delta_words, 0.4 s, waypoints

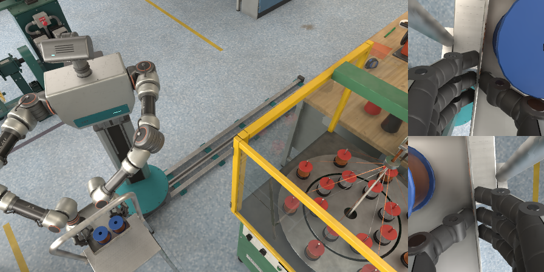R -639 1381 482, 4 97 -22, -78 -10 -61, 0, tips 0 -9 144, 23 6 146, 0 6 146, -23 6 146. L -485 1381 608, 21 97 -9, -75 11 -65, 0, tips 0 10 144, 23 -5 146, 0 -5 146, -23 -5 146. Base. Camera 2277, -4 79 61, 100 5 0

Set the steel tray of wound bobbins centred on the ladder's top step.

R right 11 down 69 near 14 tipnear 1t500520490i500486493m500487494r500488495 L right 11 down 69 near 13 ccw 1t500477487i500513494m500512494r500514493 B500500500
